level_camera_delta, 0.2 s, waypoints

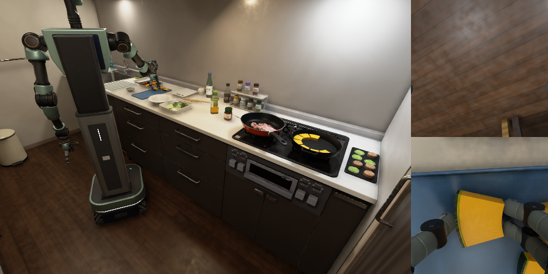R -498 612 1984, 0 100 0, 62 0 78, 43, tips 0 -30 146, 12 30 147, -12 30 147. L -1090 983 1318, -12 99 6, 31 9 -95, 126, tips 0 75 145, 12 -74 147, -12 -74 147. Base. Camera 1487, 1 51 86, 100 -2 0

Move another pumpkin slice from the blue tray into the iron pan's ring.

R509414511505439501486t500506499i500496499m500496499 L501500500500500500500 B500500499
